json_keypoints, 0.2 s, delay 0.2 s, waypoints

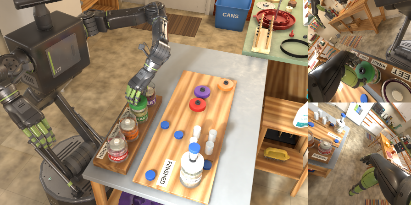R 359 -351 281, 0 0 -100, 100 0 0, 96, tips 15 -12 123, 21 106 124, 4 106 125, -13 107 122, -28 104 102. L 428 73 156, 0 -1 -100, 31 95 -1, 54, tips 15 -14 124, 21 -81 125, 4 -83 125, -12 -83 121, -27 -85 109. Base. Camera 1018 -668 991, -42 61 -68, 83 56 0
{"right": {"points": [359.1, -351.4, 400.7, 300.8, -351.2, 280.8, 416.8, -351.2, 280.6], "thumb": [14.9, -12.0, 123.1], "index": [21.1, 105.6, 124.2], "middle": [3.9, 106.3, 125.3], "ring": [-12.5, 106.7, 121.6], "little": [-28.2, 104.4, 102.2]}, "left": {"points": [428.0, 73.5, 276.1, 439.2, 107.5, 155.8, 416.3, 37.6, 156.4], "thumb": [14.9, -13.7, 123.9], "index": [20.6, -81.3, 125.2], "middle": [4.1, -83.4, 125.1], "ring": [-12.4, -83.1, 121.3], "little": [-27.4, -84.9, 109.2]}, "base": [0.0, 0.0, 0.000]}

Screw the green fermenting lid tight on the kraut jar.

{"right": {"points": [358.7, -351.7, 401.1, 300.6, -351.6, 281.2, 416.6, -351.6, 281.0]}, "left": {"points": [427.6, 73.7, 277.4, 415.8, 107.5, 156.7, 441.1, 35.9, 158.1], "thumb": [14.8, -10.9, 123.8], "index": [20.7, -82.6, 125.2], "middle": [4.1, -82.4, 125.1], "ring": [-12.4, -82.9, 121.3], "little": [-27.6, -84.6, 108.8]}, "base": [-0.1, 0.0, -0.001]}
